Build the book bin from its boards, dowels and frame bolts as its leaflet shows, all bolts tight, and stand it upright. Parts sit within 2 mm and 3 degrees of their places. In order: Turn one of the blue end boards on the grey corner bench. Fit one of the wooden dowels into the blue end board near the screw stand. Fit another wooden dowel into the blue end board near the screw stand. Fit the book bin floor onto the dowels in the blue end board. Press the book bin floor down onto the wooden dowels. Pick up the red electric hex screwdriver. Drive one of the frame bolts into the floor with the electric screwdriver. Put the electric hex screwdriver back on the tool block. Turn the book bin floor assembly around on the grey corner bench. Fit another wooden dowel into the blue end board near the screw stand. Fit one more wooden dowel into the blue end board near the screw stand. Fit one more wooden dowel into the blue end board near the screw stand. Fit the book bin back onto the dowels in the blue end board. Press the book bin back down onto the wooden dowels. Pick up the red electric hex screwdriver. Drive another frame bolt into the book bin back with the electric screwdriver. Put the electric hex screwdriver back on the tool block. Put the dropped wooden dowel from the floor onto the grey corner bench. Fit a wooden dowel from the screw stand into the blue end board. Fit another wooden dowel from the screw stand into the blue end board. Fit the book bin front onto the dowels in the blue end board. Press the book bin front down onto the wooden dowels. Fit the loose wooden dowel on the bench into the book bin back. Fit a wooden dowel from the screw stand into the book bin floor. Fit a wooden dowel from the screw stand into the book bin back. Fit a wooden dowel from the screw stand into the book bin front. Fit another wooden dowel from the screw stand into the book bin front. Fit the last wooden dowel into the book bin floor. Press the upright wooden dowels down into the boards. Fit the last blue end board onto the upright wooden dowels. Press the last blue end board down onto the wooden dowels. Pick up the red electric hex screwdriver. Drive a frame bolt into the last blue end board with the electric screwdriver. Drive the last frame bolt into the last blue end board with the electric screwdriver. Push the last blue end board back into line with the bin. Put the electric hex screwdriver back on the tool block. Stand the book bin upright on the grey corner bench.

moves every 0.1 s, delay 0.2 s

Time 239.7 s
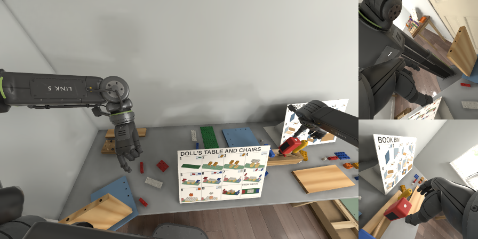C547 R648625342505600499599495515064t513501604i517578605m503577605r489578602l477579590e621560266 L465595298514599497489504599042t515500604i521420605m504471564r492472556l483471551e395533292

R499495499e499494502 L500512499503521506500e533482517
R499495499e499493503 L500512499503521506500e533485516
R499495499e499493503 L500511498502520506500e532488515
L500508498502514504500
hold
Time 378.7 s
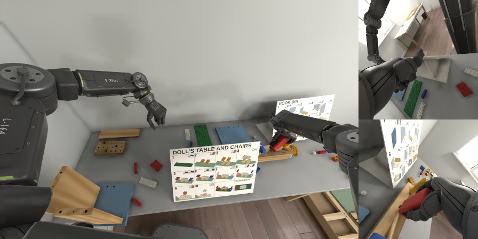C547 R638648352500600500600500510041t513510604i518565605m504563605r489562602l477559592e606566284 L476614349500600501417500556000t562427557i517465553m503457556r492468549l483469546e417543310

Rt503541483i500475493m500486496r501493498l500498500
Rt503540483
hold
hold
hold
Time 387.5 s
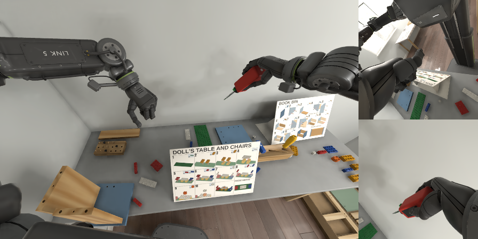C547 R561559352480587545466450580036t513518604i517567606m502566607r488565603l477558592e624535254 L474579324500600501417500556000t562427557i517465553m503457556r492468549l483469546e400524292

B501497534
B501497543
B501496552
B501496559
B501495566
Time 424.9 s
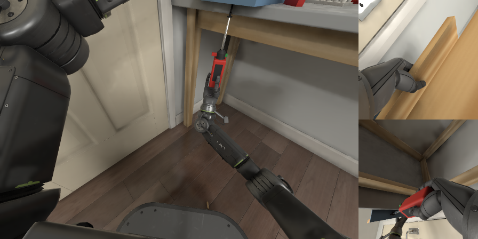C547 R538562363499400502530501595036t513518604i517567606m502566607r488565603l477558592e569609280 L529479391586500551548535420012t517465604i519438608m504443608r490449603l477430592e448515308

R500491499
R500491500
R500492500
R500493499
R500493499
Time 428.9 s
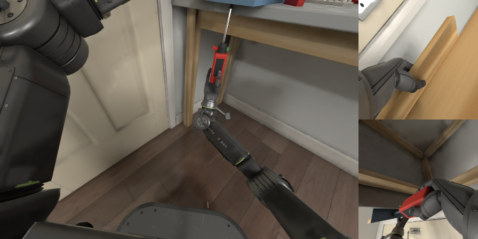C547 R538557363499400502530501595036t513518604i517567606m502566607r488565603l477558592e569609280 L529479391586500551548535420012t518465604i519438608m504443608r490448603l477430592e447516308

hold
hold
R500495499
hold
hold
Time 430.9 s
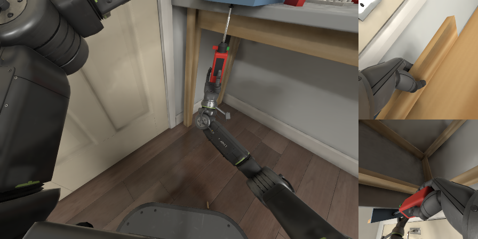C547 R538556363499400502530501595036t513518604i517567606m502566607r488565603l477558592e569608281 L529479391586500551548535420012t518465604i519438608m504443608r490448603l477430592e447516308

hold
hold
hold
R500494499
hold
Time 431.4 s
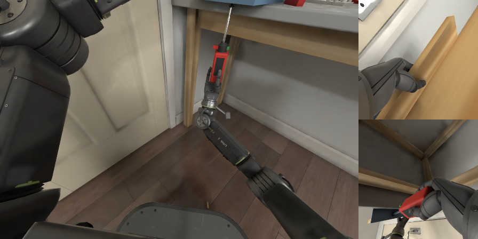C547 R538556364499400501530501595036t513518604i517567606m502566607r488565603l477558592e569608281 L529479391586500551548535420012t518465604i519438608m504443608r490448603l477430592e447516308

hold
hold
R499494499
hold
hold
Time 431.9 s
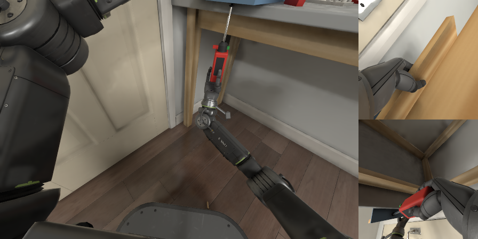C547 R538556363499400501530501595036t513518604i517567606m502566607r488565603l477558592e569608281 L529479391586500551548535420012t519465604i519438608m504443608r490448603l477430592e447516308

R500494500
hold
hold
R500494499
hold
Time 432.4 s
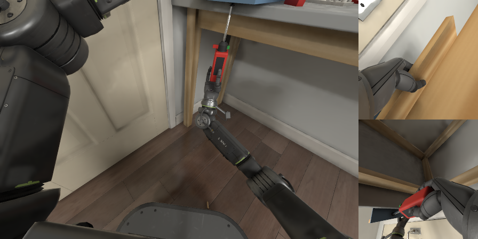C547 R538555363499400501530501595036t513518604i517567606m502566607r488565603l477558592e569608281 L529479391586500552548535420012t519464604i519437608m504443608r490448603l477430592e447515308

R500494499
hold
hold
R500494500
hold
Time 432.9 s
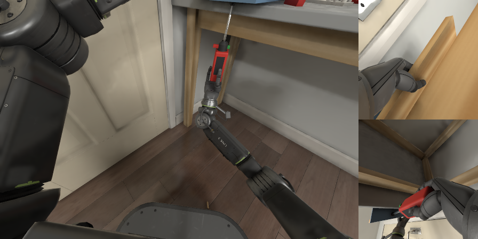C547 R538555363499400501530501595036t513518604i517567606m502566607r488565603l477558592e569608281 L529479391586500552548535420012t519464604i519437608m504443608r490449603l477430592e447515308

hold
R500494499
hold
hold
R500494500
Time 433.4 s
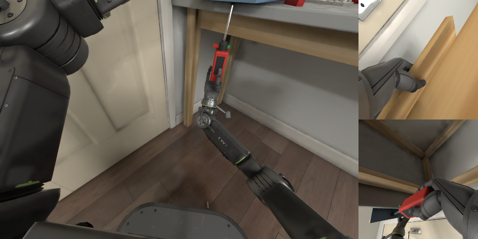C547 R538555363499400501530501595036t513518604i517567606m502566607r488565603l477558592e569608281 L529479391586500552548535420012t519464603i519437608m504443608r490449603l477430592e447515308

hold
hold
hold
R499494499
hold
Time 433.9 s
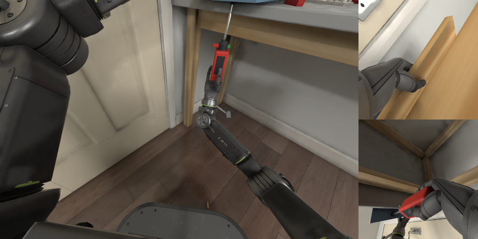C547 R538554363499400501530501595036t513518604i517567606m502566607r488565603l477558592e569608281 L529479391586500552548535420012t519464603i519437608m504443608r490449603l477430592e447515308

hold
R500494500
hold
hold
hold
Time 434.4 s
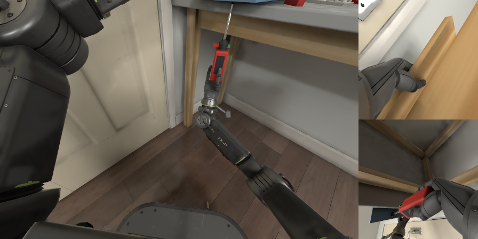C547 R538554363499400501530501595036t513518604i517567606m502566607r488565603l477558592e569608281 L529479391586500552548535420012t519464603i519437608m504443608r490449603l477430592e447516308

hold
hold
hold
hold
hold
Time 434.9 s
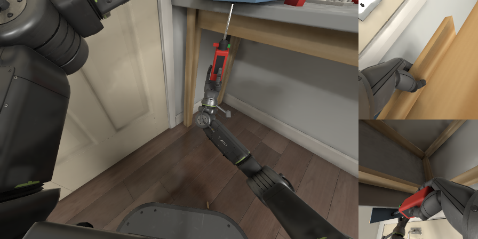C547 R538554363499400501530501595036t513518604i518567606m502566607r488565603l477558592e569608281 L529479391586500551548535420012t519464603i519437608m504443608r490449603l477430592e447516308

hold
hold
hold
hold
R500494500
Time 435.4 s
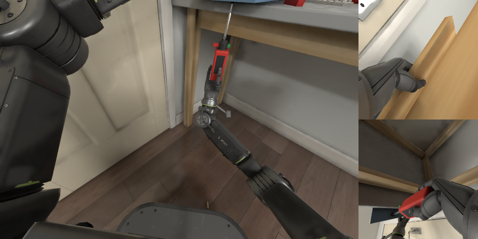C547 R538554363499400501530501595036t513518604i517567606m502566607r488565603l477558592e569608281 L529479391586500551548535420012t519464603i519437608m504443608r490449603l477430592e447516308

hold
hold
hold
hold
hold
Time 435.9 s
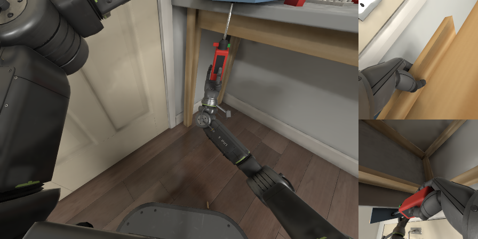C547 R538554363499400501530501595036t513518604i518567606m502566607r488565603l477558592e569608281 L529479391586500551548535420012t519464603i519437608m504443608r490449603l477430592e447516308

hold
hold
hold
hold
hold
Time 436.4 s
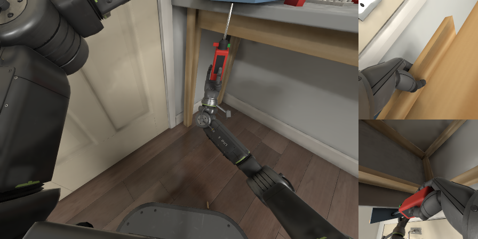C547 R538554363499400501530501595036t513518604i517567606m502566607r488565603l477558592e569608281 L529479391586500551548535420012t519464603i519437608m504443608r490449603l477430592e447516308

hold
hold
R500495499
hold
hold
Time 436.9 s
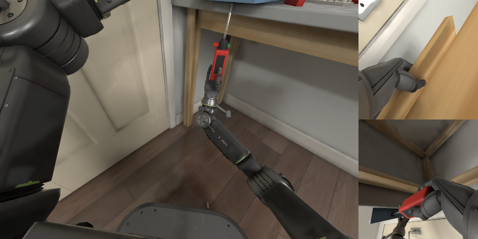C547 R538554363499400501530501595036t513518604i518567606m502566607r488565603l477558592e569608281 L529479391586500551548535420012t519464603i519437608m504443608r490449603l477430592e447516308

hold
hold
R500495500
R500494500
hold
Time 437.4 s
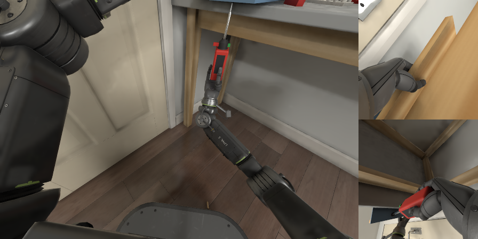C547 R538554363499400501530501595036t513518604i518567606m502566607r488565603l477558592e569608281 L529479391586500551548535420012t519464603i519437608m504443608r490449603l477430592e447516308

hold
hold
hold
hold
hold
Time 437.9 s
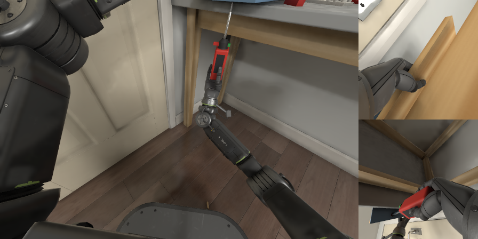C547 R538553363499400501531501595036t512518604i518567606m503566607r489565603l477558592e569608281 L529479391586500551548535420012t519464603i519437608m504443608r490449603l477430592e447516308

hold
hold
hold
hold
hold
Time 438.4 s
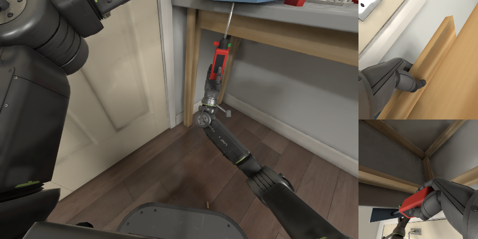C547 R538553363499400502531501595036t511518604i518566606m503566607r489566603l477558592e569608281 L529479391586500552549535420012t519464603i519437608m504443608r490449603l477430592e447515308

hold
hold
hold
hold
hold
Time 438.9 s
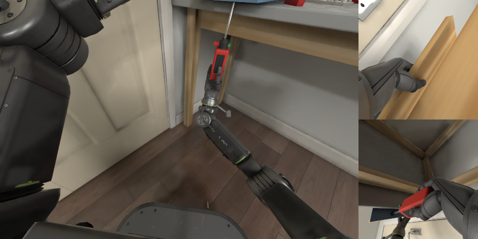C547 R538553363499400502531501595036t511518604i518566606m503566607r489566603l477558592e569608281 L529479391586500552549535420012t519464603i519437608m504443608r490449603l477430592e447515308

hold
hold
hold
hold
hold
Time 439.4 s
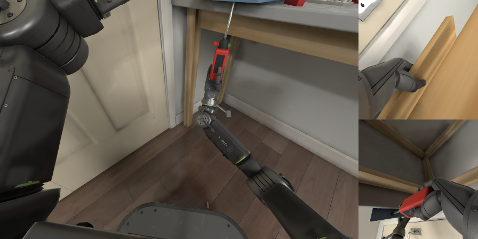C547 R538554363499400502531501595036t511518604i518566606m503566607r489566603l477558592e569608281 L529479391586500552549535420012t519464603i519437608m504443608r490449603l477430592e447515308

hold
hold
hold
hold
hold
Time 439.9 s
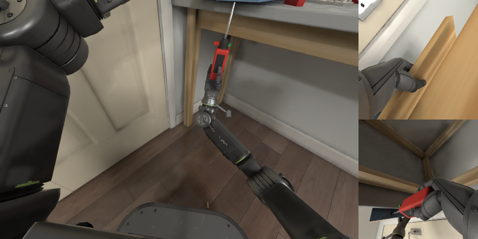C547 R538553363499400502531501595036t511518604i518566606m503567607r489566603l477558592e569608281 L529479391586500552549535420012t519464603i519437608m504443608r490449603l477430592e447515308

hold
hold
hold
hold
hold
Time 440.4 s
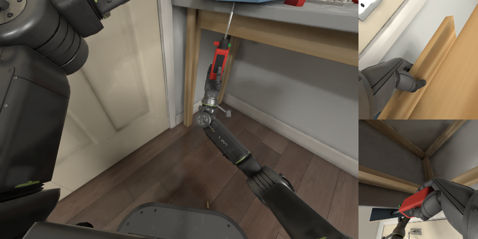C547 R538553363499400502531501595036t510518604i518566606m503567607r489566603l477558592e569608281 L529479391586500552549535420012t519464603i519437608m504443608r490449603l477430592e447515308

hold
hold
hold
hold
hold
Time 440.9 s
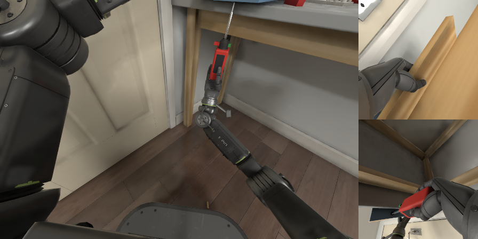C547 R538554363499400502531501595036t510518604i518566606m503567607r489566603l477558592e569608281 L529479391586500552549535420012t519464603i519437608m504443608r490449603l477430592e447515308

hold
hold
hold
hold
hold
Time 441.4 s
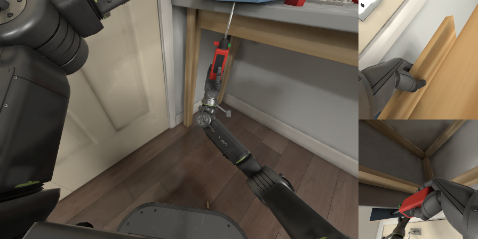C547 R538554363499400502531501595036t510518604i518566606m503567607r489567603l477558592e569608281 L529479391586500552549535420012t519464603i519437608m504443608r490449603l477430592e447515308

hold
Rt511536485i500494499r500481497
Rt518536486i500499500m499492499l500499500
Rt523534489i500503501m498493500l499498500
R498499499t525533491i500504501r499480497l501499500
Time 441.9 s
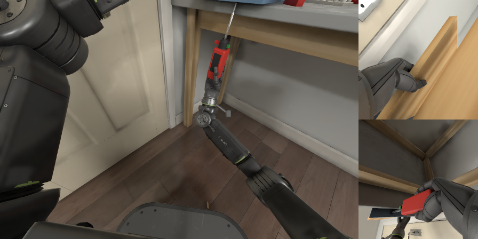C547 R538553364499400502533502595034t496517602i518561606m504567606r491572603l476560592e569608281 L529479391586500552549535420012t520465604i519438608m504443608r490449603l477430592e447515308

R498502499t527525494m493484498r501492499 Lr499500499
R499507499501496500500
R500511499 Lr498501499
R500511499t521527492i498495500r501494499
R500509500t516526491i496490499m501492499r501495499 Lr500503499
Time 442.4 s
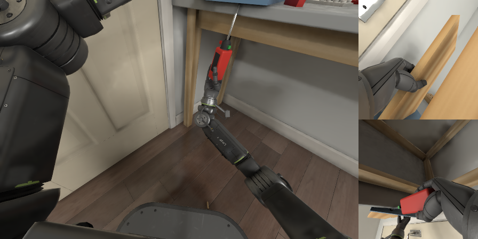C547 R538554364499400502534502594041t499518602i521567607m505576608r489562603l477558592e568608281 L528479391585500553549534420013t520466604i519438608m503443608r489449602l477430592e447516308

Rt514526491i496488499m502497500r501495499 Lr502504499
Ri495487499m502499500r501494499
Ri495487499m502501500
Lr500501500
Lt499471483m501514495
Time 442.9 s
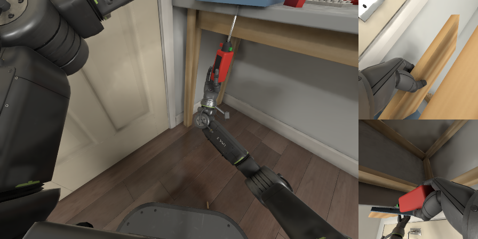C547 R538555364499400501532501595037t504520602i524571607m502570608r490559603l477558592e569609281 L529479391585500552549534420013t520465604i518438608m503443608r489449602l477430592e447516309

R500500499 Lt499485493i500507499m500507498r500501500
R498504497 L500499498t500501500i500499500m500501500r501500500
R493507493 L499498498m500499500r500499500l500499500
R487509488 L499498498500500500500t500502500i500499500m500498500r500498500l500498500
R479508481 L498497498t499502500i500498500m500498500r500498500l500497500
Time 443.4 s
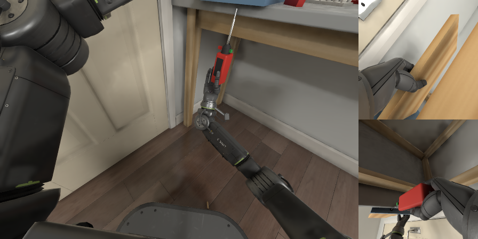C547 R537557363499400501531500595038t511520603i522572607m503571608r490554602l477558592e569609281 L529479391586500552549534420014t520466604i519437608m503442608r489448603l477430592e447516308

R471507473 L498497498t500503499i500497499m500497499r500497500l500497500
R473504475 Lt497511500i499496498m500494498r500492500l501495500
R483501484 L498499499t495517501i499495498m500491498r500490500l501492498
L497499498t494521501i499492498m500488498r500486500l500489496
L496499496t495515500i500496499m500493499r500489500l499491496
